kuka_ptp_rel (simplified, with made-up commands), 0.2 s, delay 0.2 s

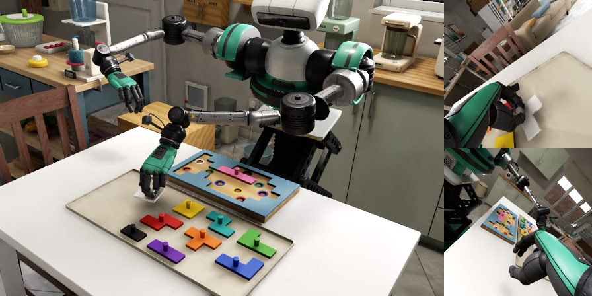R joints 66 102 -62 94 150 -82 -94, 384 -427 163, 5 27 -96, 18 95 27, 26, tips 15 26 124, 23 67 125, 7 67 125, -9 40 66, -21 39 59. L joints 92 -7 -92 60 41 -74 81, 621 -145 59, 6 -1 -100, -99 -8 -6, 6, tips 15 -36 124, 24 -58 125, 7 -56 126, -10 -40 63, -21 -39 57. Torso joints 174. Base. Camera 1394 571 737, -75 -47 -46, -55 84 3

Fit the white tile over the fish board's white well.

R: PTP_REL {A1 0.02, A2 -0.02, A3 0.02, A4 -0.14, A5 0.04, A6 -0.12, A7 -0.05}
R: GRIP(26.2)
L: PTP_REL {A1 1.74, A2 5.66, A3 -0.33, A4 10.53, A5 3.61, A6 4.57, A7 -8.08}
L: GRIP(0.0)
